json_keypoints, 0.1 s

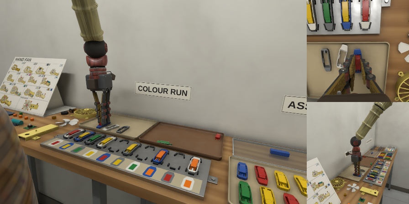R 625 192 35, 0 -9 -100, -3 100 -9, 14. Base. Camera 85 -257 267, 90 38 -22, 40 -92 4
{"arm": {"points": [625.0, 202.8, 154.6, 625.5, 175.5, 36.5, 624.5, 208.9, 33.5]}, "base": [0.0, 0.0, 0.000]}

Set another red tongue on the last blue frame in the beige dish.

{"arm": {"points": [624.9, 203.2, 153.6, 625.4, 168.3, 36.2, 624.1, 216.6, 31.9]}}
